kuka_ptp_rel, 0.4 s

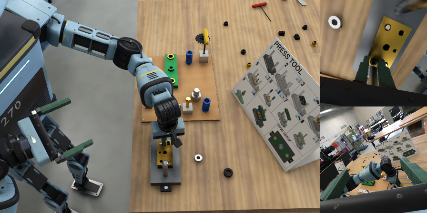R joints 62 31 -15 137 -114 68 37, 410 -86 454, 56 83 -9, 77 -55 -33, 110. L joints 79 20 -67 69 64 -95 165, 560 142 67, 1 0 -100, -86 -51 -1, 20. Torso joints 501. Base. Camera 771 -382 1102, -24 52 -82, 93 38 -3

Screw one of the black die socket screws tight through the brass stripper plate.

L: PTP_REL {A1 -0.01, A2 -0.05, A3 -0.01, A4 -0.13, A5 0.00, A6 -0.05, A7 0.19}
L: GRIP(0.0)
